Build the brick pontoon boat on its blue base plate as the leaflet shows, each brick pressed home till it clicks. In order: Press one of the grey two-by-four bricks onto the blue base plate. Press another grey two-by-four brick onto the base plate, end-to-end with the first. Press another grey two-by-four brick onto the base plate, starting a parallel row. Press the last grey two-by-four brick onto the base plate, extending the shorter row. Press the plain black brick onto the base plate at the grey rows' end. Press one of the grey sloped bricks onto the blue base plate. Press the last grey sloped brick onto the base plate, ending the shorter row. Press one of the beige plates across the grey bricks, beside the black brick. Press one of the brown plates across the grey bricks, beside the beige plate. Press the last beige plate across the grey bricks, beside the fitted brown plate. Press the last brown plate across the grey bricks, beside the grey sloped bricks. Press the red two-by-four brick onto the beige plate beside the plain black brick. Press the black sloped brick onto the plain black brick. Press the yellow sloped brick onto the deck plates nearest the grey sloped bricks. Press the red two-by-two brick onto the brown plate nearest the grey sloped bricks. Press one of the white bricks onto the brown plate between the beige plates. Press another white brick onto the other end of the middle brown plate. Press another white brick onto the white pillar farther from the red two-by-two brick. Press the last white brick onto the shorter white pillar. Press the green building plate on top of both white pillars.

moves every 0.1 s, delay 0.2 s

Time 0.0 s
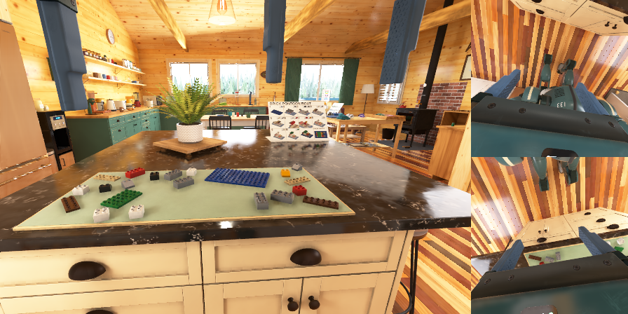C516 R525494304500600501401500489110e576476262 L453500291500600499599500511110e408481244 E494517

hold
R500498500 L500498500
R500494500e500494500 L500494500e500494500
R500488500e501487500 L500488500e500487500
R500482500e501481500 L500482500e499481500
R500477500e499479500 L500478500e500479500
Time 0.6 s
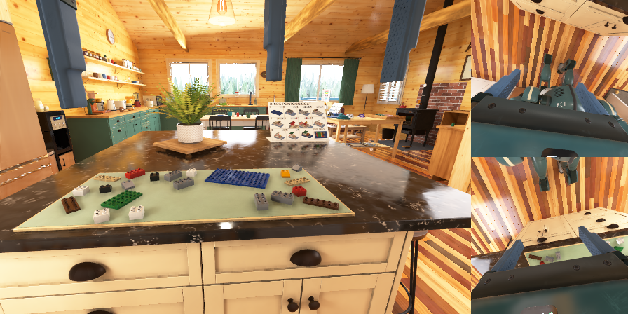C516 R525494304500600501401500489110e576476262 L453500291500600499599500511110e408482244 E494517

R500473500e496477499 L500473500e503477501
R500475500e497478500 L500475500e502478501
R500477500e498477498 L500477500e501478500
R500479500e499478498 L500479500e501478499
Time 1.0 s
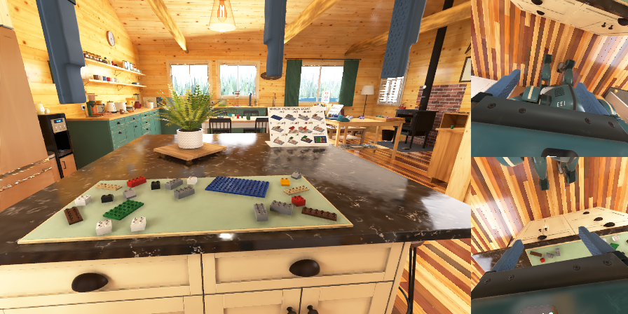C516 R525492304500600501401500489110e575477262 L453498291500600499599500511110e408482245 E494517

R500480500e501480501 L500480500e500479500
R500480500e501480501 L500480500e499480501
R500479500e500479500 L500479500e500479500
R500478500e500478500 L500478500e500478500
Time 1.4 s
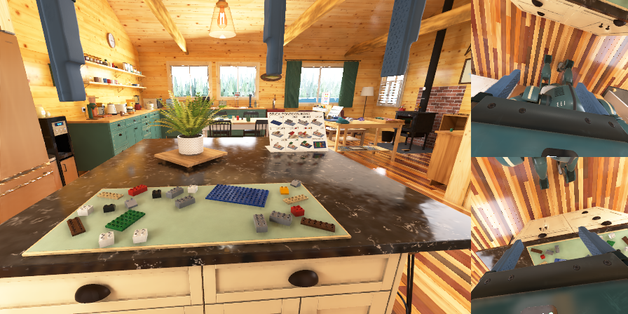C516 R525492304500600501401500489110e575476262 L453498291500600499599500511110e409482245 E494517

R500479500e501479501 L500479500e500479500
R500480500e501480501 L500480500e499480500
R500480500e500480500 L500480500e500480500
R500480500e500480500 L500480500e500480500
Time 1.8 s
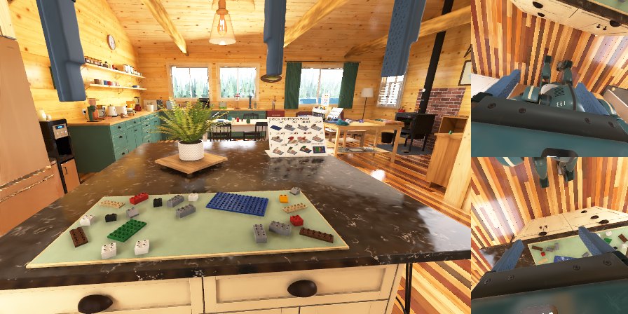C516 R525492304500600501401500489110e575476262 L453498291500600499599500511110e408482245 E494517

R500480500e501480501 L500480500e500480500
R500480500e501480501 L500480500e499479500
R500483500e502479500 L500483500e498480499
R500488500e503482499 L500488500e497483499
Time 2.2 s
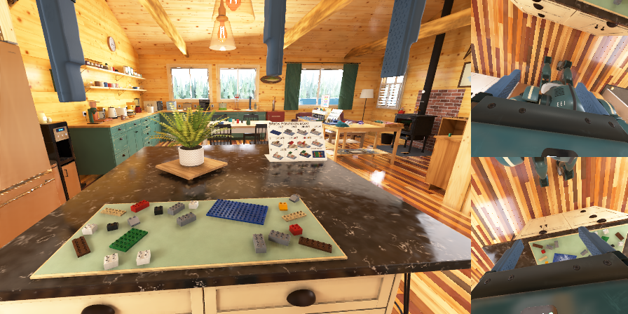C516 R525492304500600501401500489110e575477262 L453498291500600499599500511110e408482245 E494517

R500494500e502490500 L500494500e498490499
hold
R500499500
hold
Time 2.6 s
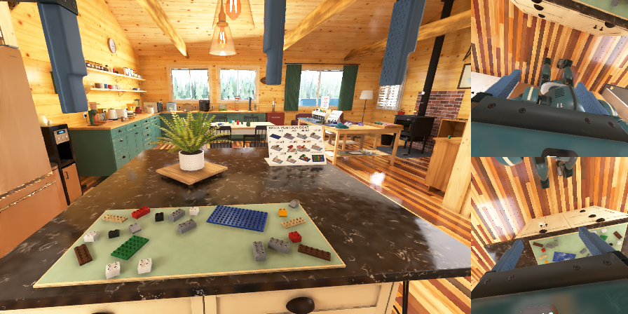C516 R525494304500600501401500489110e576476262 L453500291500600499599500511110e407481244 E494517

hold
hold
B501500504
B504501512
B509502523
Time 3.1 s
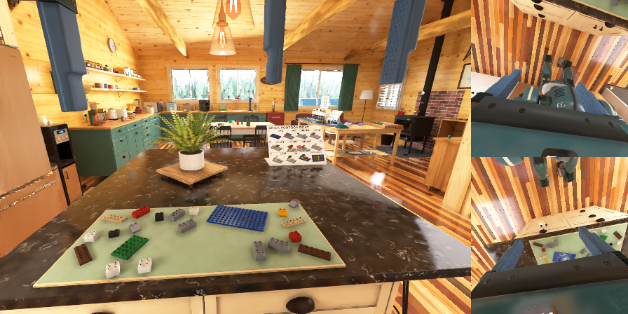C516 R525494304500600501401500489110e576476262 L453500291500600499599500511110e408481244 E494517

L499500501 B513503534
B517504544
B520505553
B523505561
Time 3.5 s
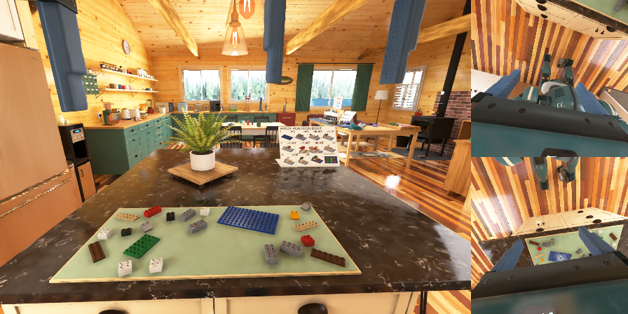C516 R525494304500600501401500489110e576476262 L453500291500600499599500511110e407481244 E494516

B525506568
B527507573
B528508577
B529508580
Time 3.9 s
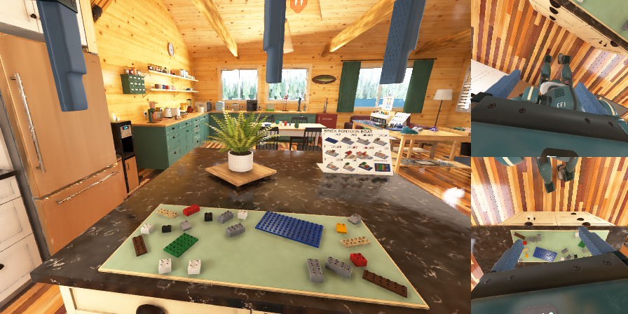C516 R525494304500600501401500489110e576476262 L453500291500600499599500511110e407481244 E494517

B529508581
B529508580
B528507577
B527507574
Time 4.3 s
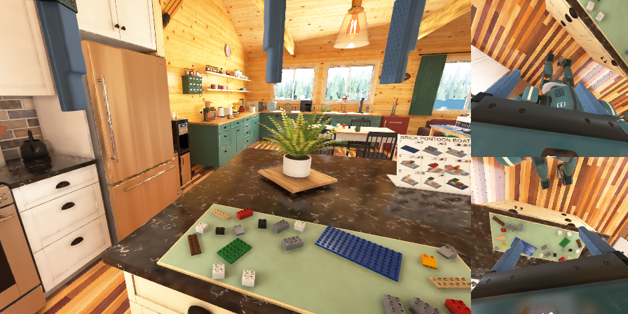C516 R525494304500600501401500489110e576476262 L453500291500600499599500511110e408481244 E494517

B525506568
B523506561
B519505552
B516504544
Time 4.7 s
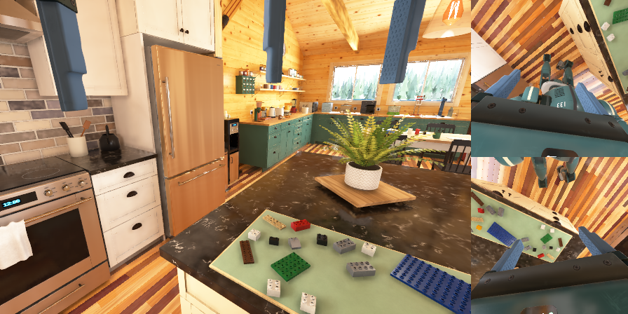C516 R525494304500600501401500489110e576476262 L453500291500600499599500511110e407481244 E494517

B512502533
B508501522
B504501512
hold
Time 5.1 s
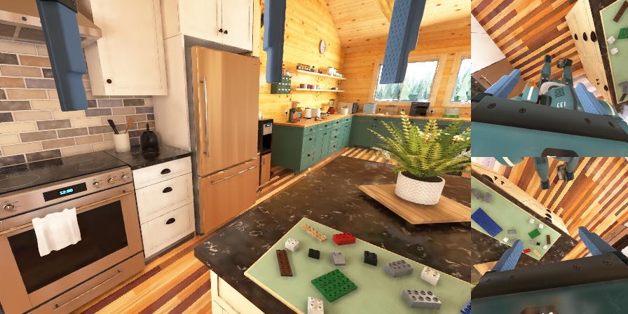C516 R525494304500600501401500489110e576476262 L453500291500600499599500511110e408481244 E494517

hold
hold
hold
hold
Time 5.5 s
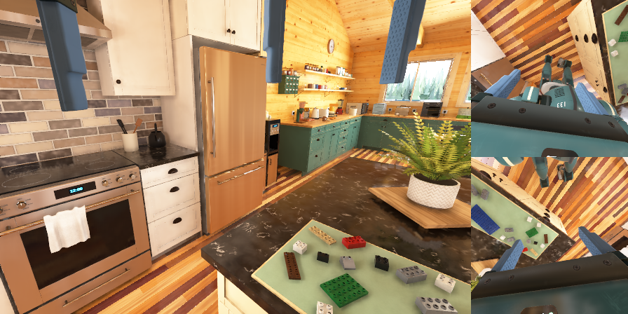C516 R525494304500600501401500489110e576476262 L453500291500600499599500511110e408481244 E494517

hold
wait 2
E491503
E468510
E435521
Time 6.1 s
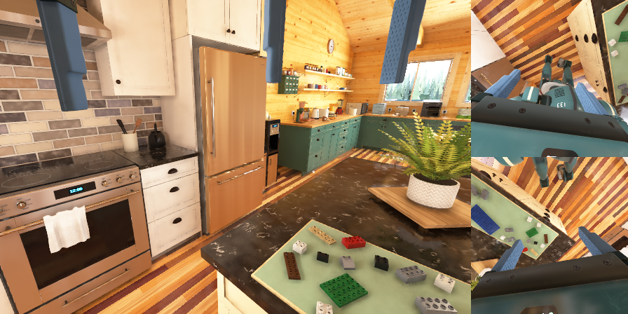C516 R525494304500600501401500489110e576476262 L453500291500600499599500511110e408481244 E494517

E401532
E375540
E361545
E362544
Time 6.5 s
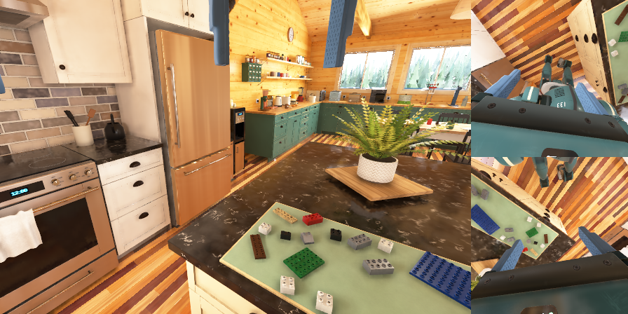C520 R508492307500600501405500468110e566474278 L440498280500600499595500532110e406480224 E482521

E376540
E404531
E440519
hold
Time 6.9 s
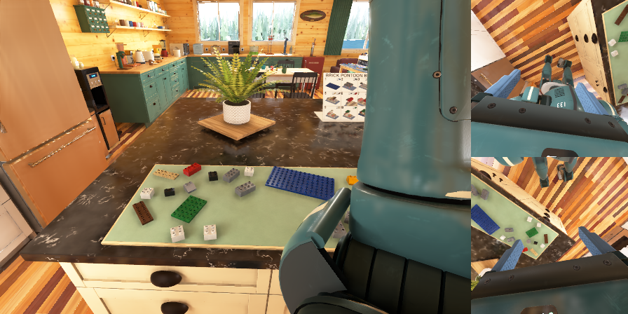C531 R463488299499600500438500421110e528470306 L421494238501600500562500579110e423475173 E448531

hold
hold
hold
hold
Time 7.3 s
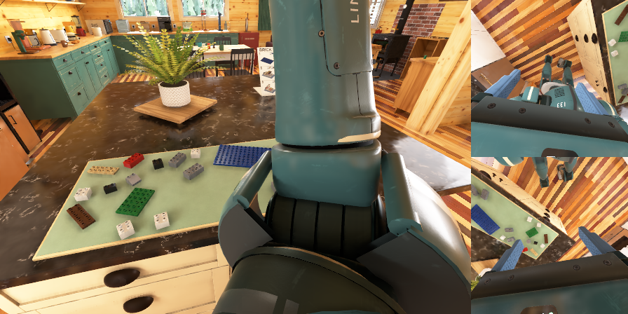C535 R449487290499600500456500410110e511468311 L421493222501600500544500590110e436474159 E436535

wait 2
R499501503500501500500
R496504512499505501500
R491510525498511502500e499507517
R486517540497518503500e499513526
R483525553496524503500e499518533
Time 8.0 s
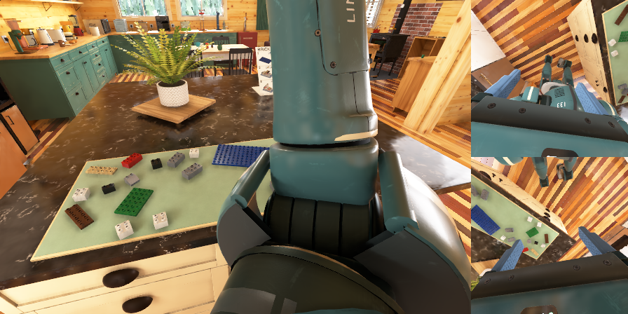C535 R448487292499600500453499412110e511469312 L421493222501600500544500590110e436474159 E436535

R483534564496529502500e501523539
R485544572496532502500e503529542
R489555580496536501500e506535545
R495566583497539500500e510541544
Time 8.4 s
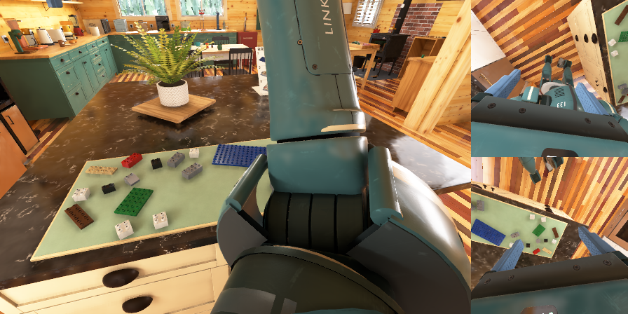C535 R441497313494600495427492432110e511476325 L421493222501600500544500590110e436474159 E436535

R503575583498540499500e514544541
R512583579498540498500e518548537
R521585571499538497500e520548532
R528585562501536496500e523546525
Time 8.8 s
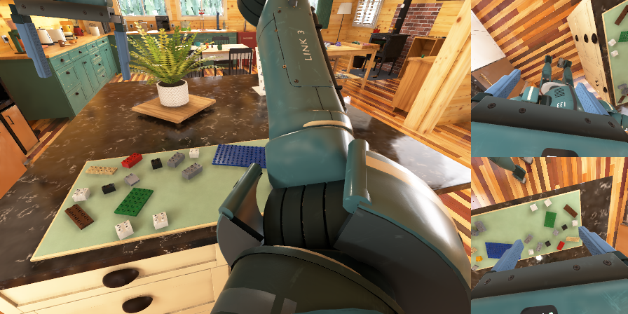C535 R438524348491599494402490482110e514493344 L421493222501600500544500590110e436474159 E436535

R534582553501533495500e524543519
R536574542502528495500e524537513
R534562531502523496500e521531509
R531550521502519496500e519524505
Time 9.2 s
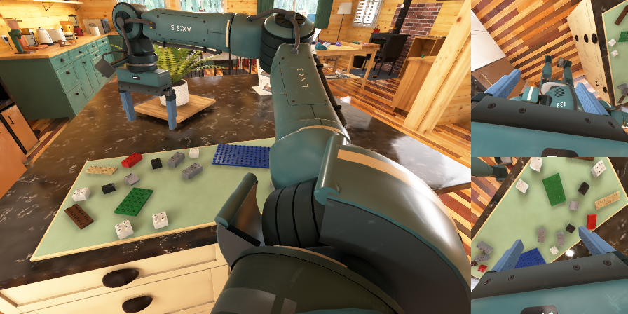C535 R449560375494600497406496535110e524513355 L421493222501600500544500590110e436474159 E436535

R524536514502513497500e514519503
R515521508501508498500
R506508504
hold
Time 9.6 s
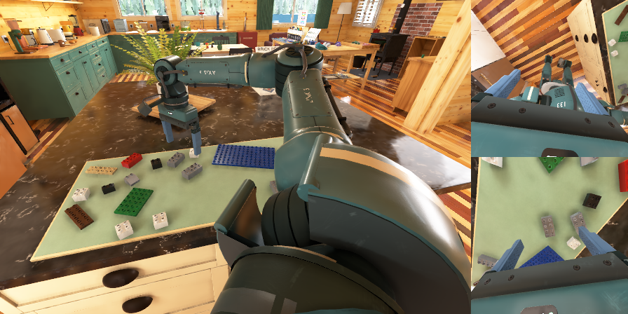C535 R462583385500600500420500560110e532524358 L421493222501600500544500590110e436474159 E436535

hold
R500505499501500500460
R500509499501500500460
R501510499500499500460
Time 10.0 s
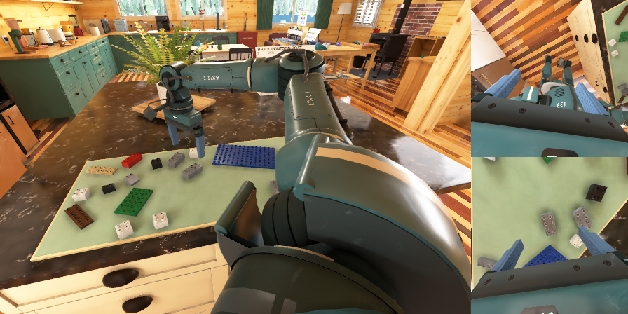C535 R463585387500600500422500562110e532525358 L421493222501600500544500590110e436474159 E436535

R500507500500499500460e501507501
R500504500500500500460e502508501
R500502500500500500468
hold
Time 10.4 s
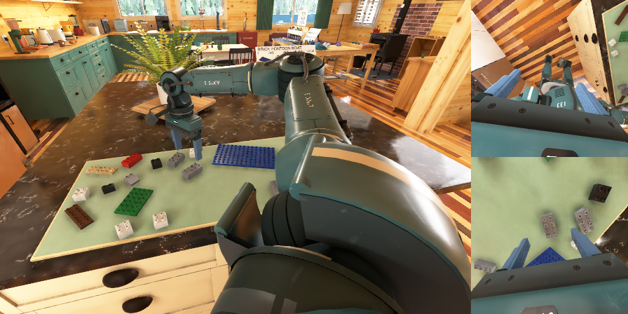C535 R463589386500600501421500562078e533527358 L421493222501600500544500590110e436474159 E436535

hold
hold
hold
hold
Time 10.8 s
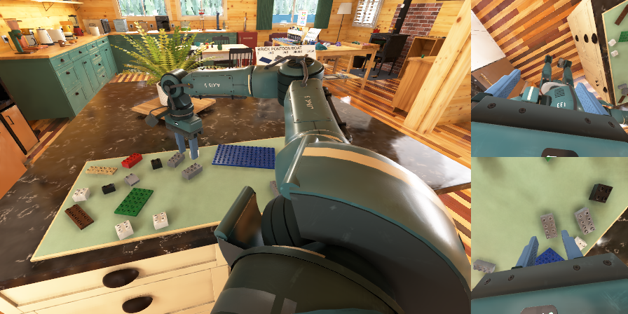C535 R463589386500600501421500562046e533528359 L421493222501600500544500590110e436474159 E436535

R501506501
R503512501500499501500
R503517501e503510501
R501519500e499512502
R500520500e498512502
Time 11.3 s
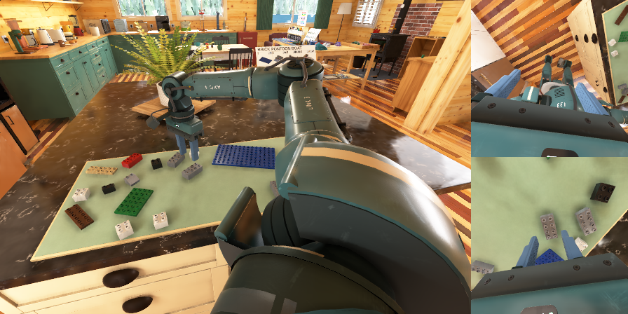C535 R464592387500600501421499561046e533529359 L421493222501600500544500590110e436474159 E436535

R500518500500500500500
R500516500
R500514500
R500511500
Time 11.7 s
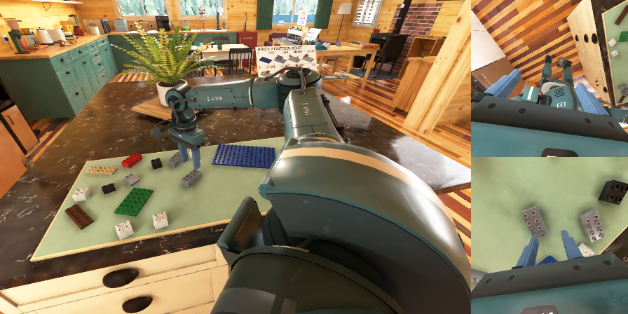C535 R464600386500600500421500561046e533533359 L421493222501600500544500590110e437474159 E436535

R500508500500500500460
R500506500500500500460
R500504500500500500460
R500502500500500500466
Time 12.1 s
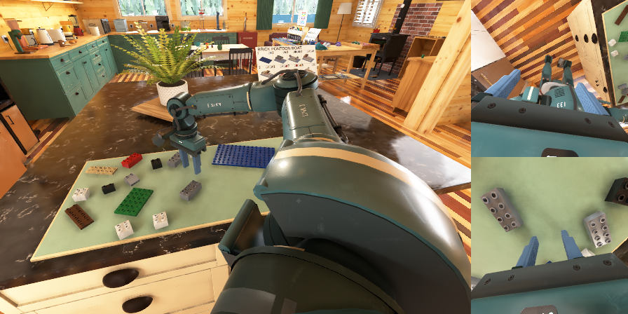C535 R464605386500600500421500561043e532534359 L421493222501600500544500590110e436474159 E436535

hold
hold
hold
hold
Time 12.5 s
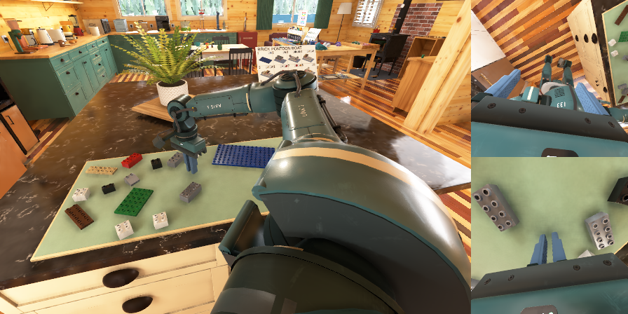C535 R464606386500600500421500561007e532534359 L421493222501600500544500590110e436474159 E436535

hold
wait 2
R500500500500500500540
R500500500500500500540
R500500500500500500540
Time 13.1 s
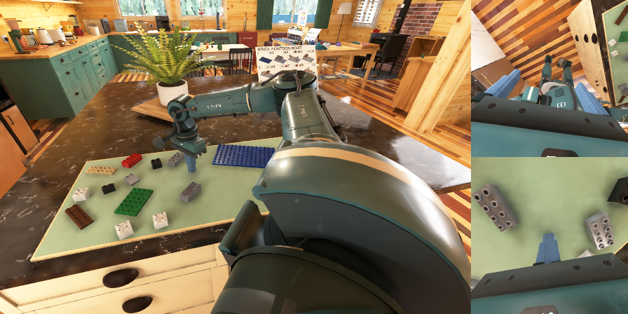C535 R464606386500600500421500561000e532534359 L421493222501600500544500590110e436474159 E436535

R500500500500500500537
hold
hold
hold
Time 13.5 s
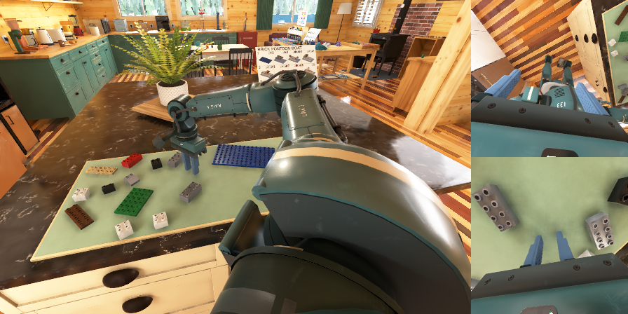C535 R464606386500600500421500561032e532534359 L421493222501600500544500590110e436474159 E436535

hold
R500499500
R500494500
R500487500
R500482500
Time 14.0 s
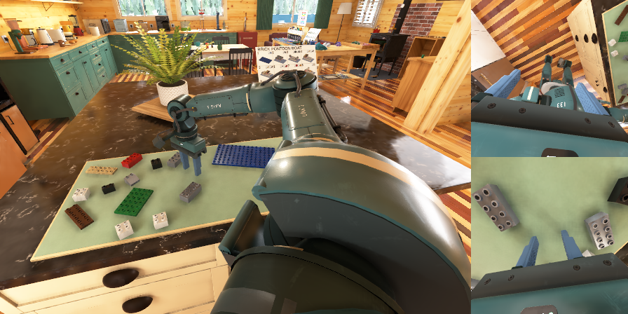C535 R464606386500600500421500561046e532534359 L421493222501600500544500590110e436474159 E436535

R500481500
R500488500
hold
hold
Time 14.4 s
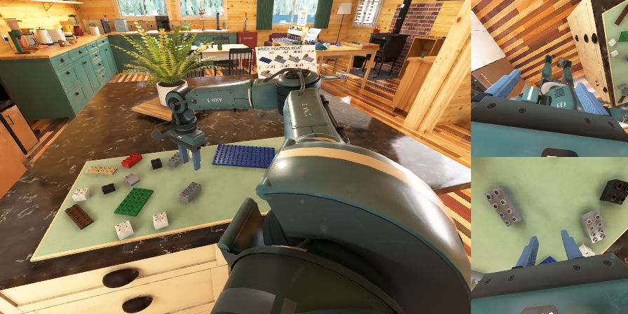C535 R464599386500600500421499561046e533533359 L421493222501600500544500590110e436474159 E436535

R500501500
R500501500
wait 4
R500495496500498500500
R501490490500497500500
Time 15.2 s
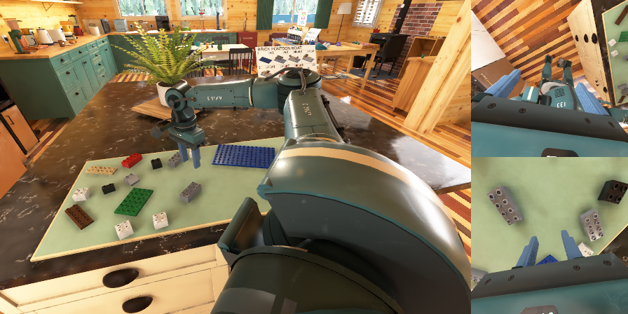C535 R464598386500600500421500561046e533533359 L421493222501600500544500590110e436474159 E436535

R502489479500495500500
R504492469500493500500
R505497463500493500500
R505500461500493500500
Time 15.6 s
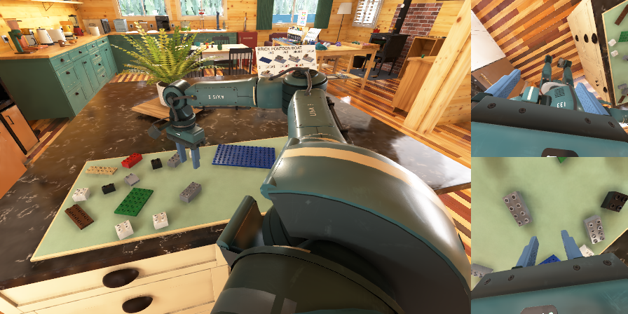C535 R465595380500600500417500556046e536533359 L421493222501600500544500590110e436474159 E436535

R503504466499493500500
R503506473499494500500
R502508484
R501509494
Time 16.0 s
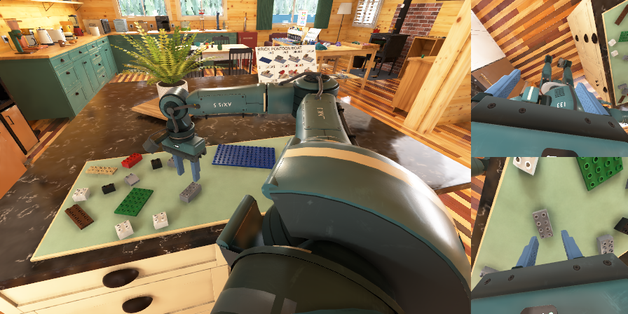C535 R467596365500600500412500547046e541535358 L421493222501600500544500590110e436474159 E436535

R500507499500499500500
hold
hold
R500500500
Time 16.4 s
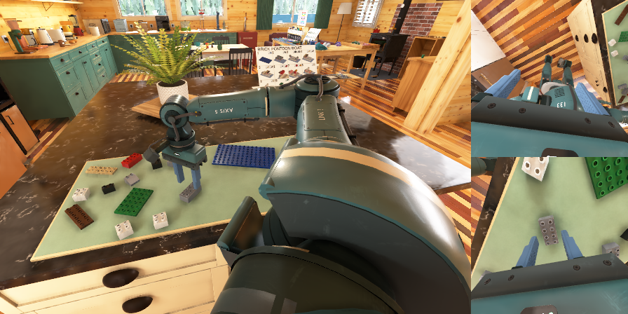C535 R467599362500600500411500545046e542536357 L421493222501600500544500590110e436474159 E436535

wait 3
R500506500
R501511500
R501513500
R500512500
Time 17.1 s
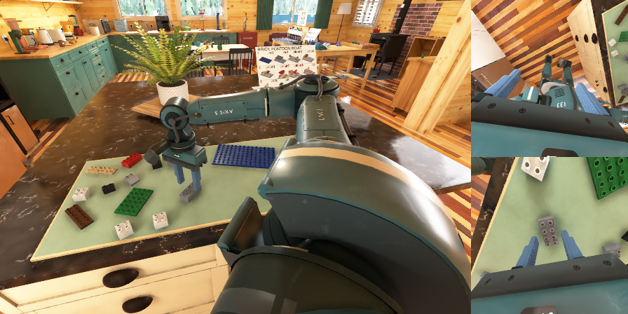C535 R467600362500600500411500545046e542536358 L421493222501600500544500590110e436474159 E436535

R500510500
R500507500499500500460
R500505500499500500460
R500504500500500500460
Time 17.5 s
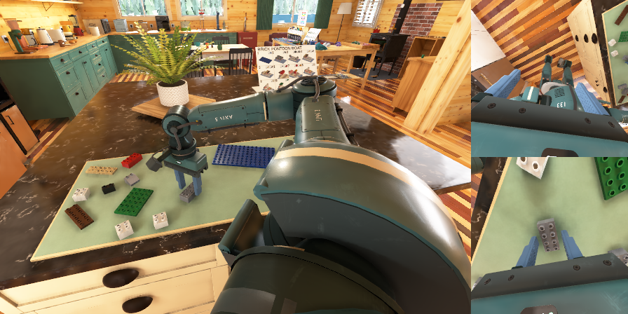C535 R467605362500600500411500545046e541537358 L421493222501600500544500590110e436474159 E436535

R500502500500500500467
hold
hold
R501493502500504500500
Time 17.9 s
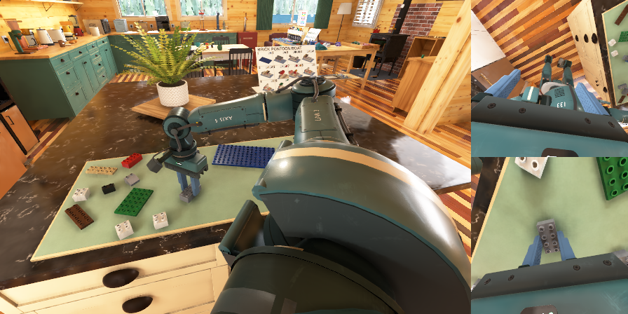C535 R467606362500600499411500545031e541537358 L421493222501600500544500590110e436474159 E436535

R504485506500508501500
R509481518501514501500
R516483531500520500500
R522487542500525499500
